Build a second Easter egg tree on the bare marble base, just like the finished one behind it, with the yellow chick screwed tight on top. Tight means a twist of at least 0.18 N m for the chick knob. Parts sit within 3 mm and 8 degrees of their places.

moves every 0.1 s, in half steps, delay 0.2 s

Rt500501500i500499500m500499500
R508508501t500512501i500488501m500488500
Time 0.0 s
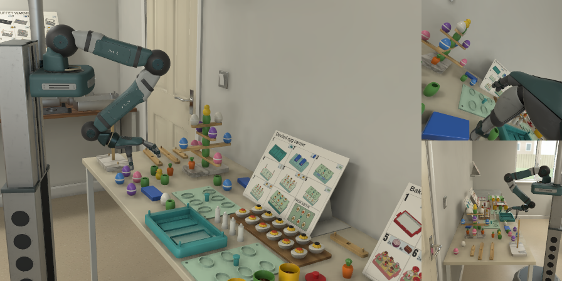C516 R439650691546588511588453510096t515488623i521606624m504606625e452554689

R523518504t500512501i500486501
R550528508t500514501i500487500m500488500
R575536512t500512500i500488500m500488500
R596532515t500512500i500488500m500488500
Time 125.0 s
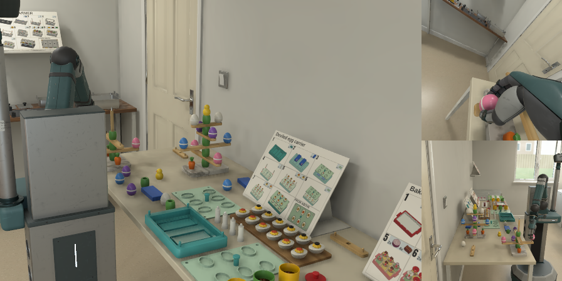C516 R363658778492600501508500600032t515523624i521571625m504571625e370552679

R502518500
R502516500
R500510500
hold
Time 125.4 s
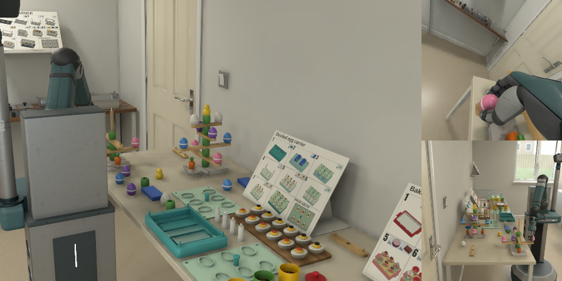C516 R363662778492600501508500600032t515523624i521571625m504571625e370553681

hold
Rt500509498i500493499m500496499
R500498500t500503500i500498500m500499500
Rt500499500i500501500m500501500
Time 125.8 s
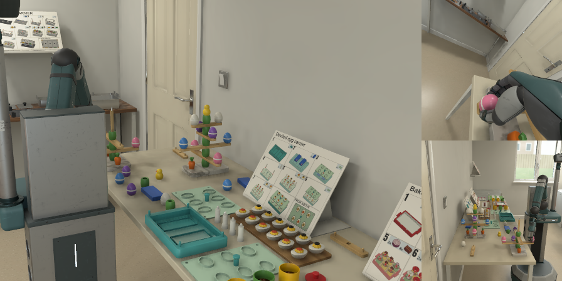C516 R363663778492600501508500600032t515523624i521571625m504571625e370554682

Rt500497500i500503500m500503500
Rt500496500i500505500m500505500
R500496500t500493500i500507500m500507500
R500484500i500505500m500505500
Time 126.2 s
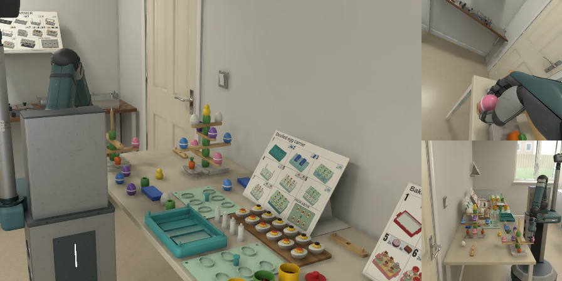C516 R363663778492600501508500600037t515521624i521573626m504573625e370554682

R502472500t500497500
R502464500
R502466500
R502478500
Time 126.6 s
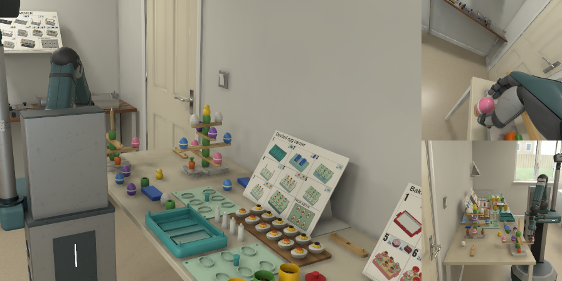C516 R363659778492600501508500600048t515515624i521578626m504579625e370553680

hold
hold
hold
Rt501499500i500502500m500499500
Rt501493501i499508501m500490497
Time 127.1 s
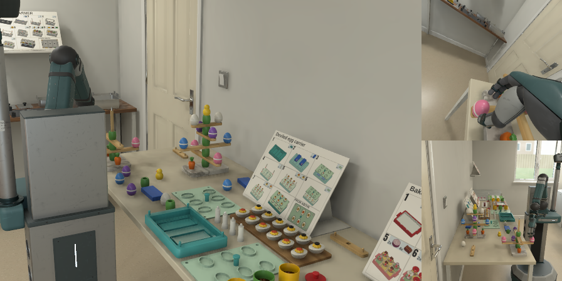C516 R363655778492600501508500600048t515515624i521579626m504579625e370551677

Rt500484501i496518501m501472479
Rt500478499i495521499m502467459
Rt500480498i495517497m501479461
Rm501492475
Rm501499489
